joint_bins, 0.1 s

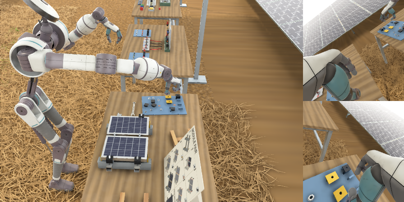R joints 115 13 -123 59 110 -30 5, 937 33 101, -2 1 -100, 81 59 -1, 26, tips 24 26 133, 25 90 135, 9 54 93. L joints 4 56 49 133 69 -97 14, 444 524 290, 0 1 -100, -100 0 0, 40, tips 21 -28 153, 33 -89 155, 9 -88 155. Torso joints 503. Base. Camera 807 -1739 1232, -1 83 -56, 100 3 2

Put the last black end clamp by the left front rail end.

129 115 116 118 121 126 164 56 128 128 128 128 128 128 128 128 128 128 128 128 128 128 128 128 85 128 128 128 128 128 128 128 128 128 128 128 128 128
